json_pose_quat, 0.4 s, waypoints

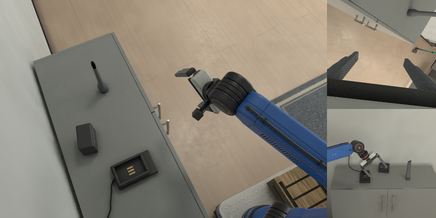R 453 -610 1046, 5 -59 -81, 29 -76 58, 128. Camera 730 -205 1891, -17 -40 -90, -90 43 -2
{"arm": {"position": [0.453, -0.610, 1.046], "rotation": [0.311, 0.939, 0.146, -0.022], "gripper": 0.128}}

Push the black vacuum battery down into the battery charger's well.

{"arm": {"position": [0.571, -0.637, 1.022], "rotation": [0.304, 0.935, 0.061, 0.174]}}
